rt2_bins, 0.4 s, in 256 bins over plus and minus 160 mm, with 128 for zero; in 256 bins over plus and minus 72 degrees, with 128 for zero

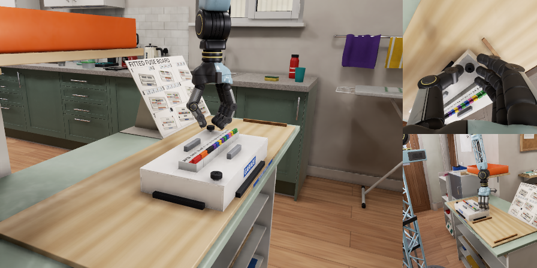R 487 -402 106, -1 1 -100, -97 -24 0, 27, tips 0 -26 176, 30 23 178, 0 24 178, -30 23 177. Camera 584 564 352, -7 -96 -29, -100 7 2

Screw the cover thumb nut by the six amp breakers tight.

0 127 128 129 128 127 216 210 128 128 128 128 128 128 128 128 128 128 129 129
